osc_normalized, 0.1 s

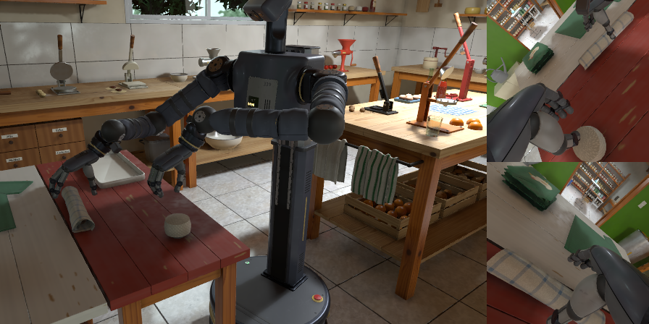R 671 -284 72, 17 -4 -98, 94 -28 17, 96, tips 15 -9 124, 21 104 125, 4 104 125, -12 105 122, -28 103 103. L 553 16 137, 0 0 -100, -85 53 0, 31, tips 15 -24 124, 21 -70 126, 4 -70 125, -13 -71 122, -27 -73 109. Base. Camera 1181 794 588, -73 -59 -35, -64 77 2

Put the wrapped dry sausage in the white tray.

[-0.005, -0.005, -0.052, -0.001, 0.000, 0.007, -0.84, 0.001, 0.028, 0.005, 0.000, -0.009, 0.004, 0.000, 0.000, 0.000, 0.000, -0.010, 0.000, 0.001, -0.008, 0.003, 0.000, 0.000, 0.000, 0.000, 0.000, 0.000, 0.36, 0.000, 0.000, 0.000, 0.000, 0.000, 0.000, 0.000, 0.000, 0.000, 0.000, 0.000, 0.000, 0.000, 0.000, 0.000, 0.000, 0.000, 0.000]
